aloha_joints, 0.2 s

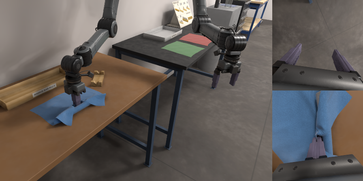R joints 19 11 31 61 9 -83 10, 464 -530 901, 0 0 -100, 79 61 0, 2. L joints 28 -3 -5 68 -1 -96 7, 586 184 999, 0 0 -100, 0 100 0, 94. Torso joints 641. Camera 1323 -497 1489, -81 25 -52, 27 96 4
[0.485, -0.053, -0.095, 1.193, -0.020, -1.681, 0.129, 1.00, 0.338, 0.194, 0.550, 1.069, 0.160, -1.457, 0.170, 0.02, 0.641]

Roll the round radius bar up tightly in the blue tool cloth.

[0.487, -0.052, -0.095, 1.192, -0.020, -1.681, 0.128, 1.00, 0.344, 0.194, 0.554, 1.043, 0.162, -1.436, 0.174, 0.11, 0.641]
